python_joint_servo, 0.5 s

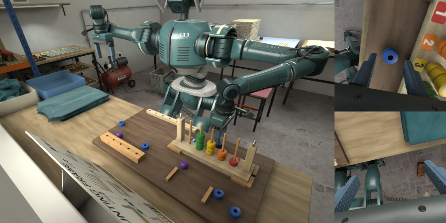R joints 122 82 -91 131 -66 110 -127, 286 -321 282, 0 0 -100, 0 -100 0, 110. L joints 97 90 -115 134 -103 77 -45, 288 347 61, 0 0 -100, 100 1 0, 46. Torso joints 333. Base. Camera 848 534 530, -66 -53 -52, -61 79 -3
right.servo_j([2.123, 1.431, -1.582, 2.283, -1.145, 1.917, -2.215])
right.gripper.move(0.110)
left.servo_j([1.697, 1.577, -2.015, 2.333, -1.796, 1.338, -0.782])
left.gripper.move(0.046)
torso.move(0.333)
base.move(0.000, 0.000, 0.000)

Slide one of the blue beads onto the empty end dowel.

left.servo_j([1.631, 1.544, -2.055, 2.296, -1.861, 1.252, -0.767])
left.gripper.move(0.037)
